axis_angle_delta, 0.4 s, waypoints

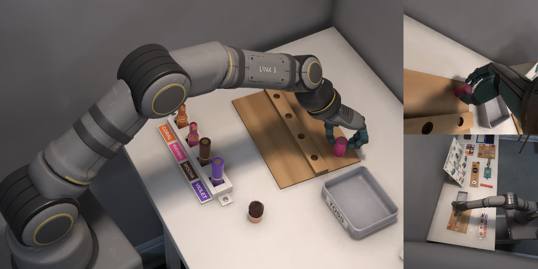R 636 -114 45, 0 0 -100, 67 -74 0, 25, tips 13 20 104, 20 59 105, 6 57 105. Base. Camera -61 -569 1107, 36 48 -80, 80 -60 1

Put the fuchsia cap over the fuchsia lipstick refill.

position: 0.0 0.0 -0.5; gripper: 1.4; thumb: 0.0 0.3 0.0; index: 0.0 -0.8 0.0; middle: -0.1 -0.5 0.0
base: 0.0 0.0 0.0
